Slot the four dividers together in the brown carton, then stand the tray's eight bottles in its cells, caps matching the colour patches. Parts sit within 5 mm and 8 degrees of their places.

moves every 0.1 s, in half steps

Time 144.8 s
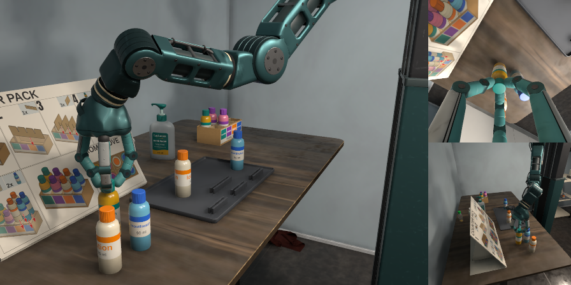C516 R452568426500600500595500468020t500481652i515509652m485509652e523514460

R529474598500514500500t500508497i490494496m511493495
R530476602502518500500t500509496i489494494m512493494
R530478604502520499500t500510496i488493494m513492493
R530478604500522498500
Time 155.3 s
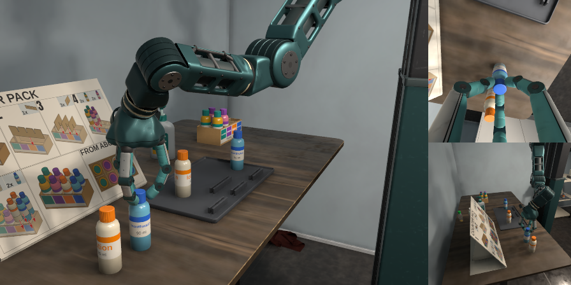C516 R467571422500600500575500433023t500482653i517510653m482511652e528515455

Rt500501500i498499500m504498500
Rt500503499i497498499m502499499
Rt500507496i491495495m507496496
R500498500t500510496i489493494m510494495
R500482500t500509496
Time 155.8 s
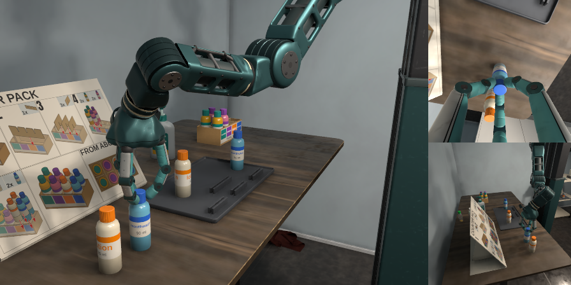C516 R467570422500600500575500433019t500483653i515509653m483510652e528515455

R500460502
R498432510
R494410523i489494494m510494495
R489406543t500510495i488493493m511493494
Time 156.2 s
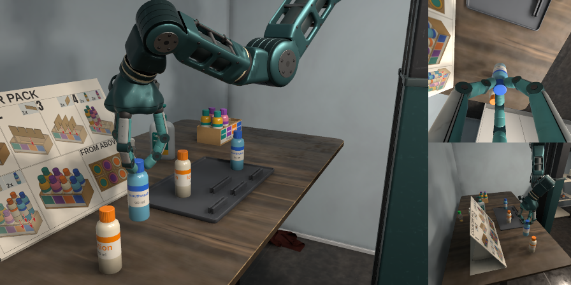C516 R466554425500600500575500433019t500483653i515509652m483510652e527515455

R489414561498500501500t500511495i486492493m513493494
R490428580497500503500m513492493
R493442593499502504500i486492493
R500458601499502504500
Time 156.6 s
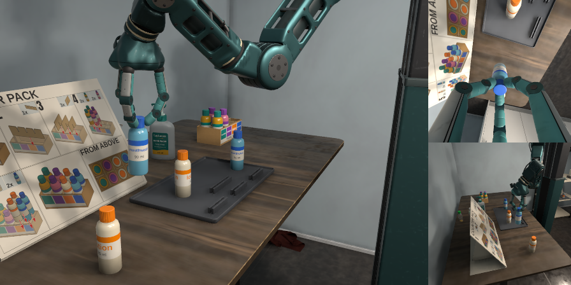C516 R464541441497600498574501433019t500484652i515509652m483510652e525517462

R505468604499502506500
R512478608501504504500
R517484607501504504500
R521490608501504504500
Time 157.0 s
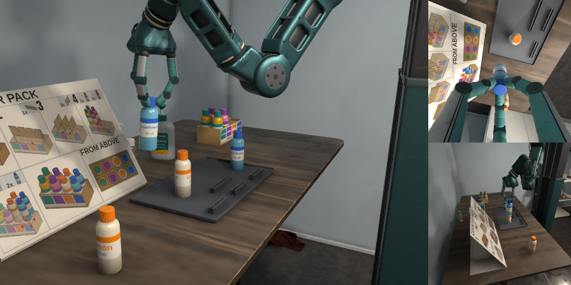C516 R467535464493600497573503431019t500484652i515509652m483510652e527523474

R524494609501506504500
R527498608503506503500
R527500606503506503500
R527500606503506503500
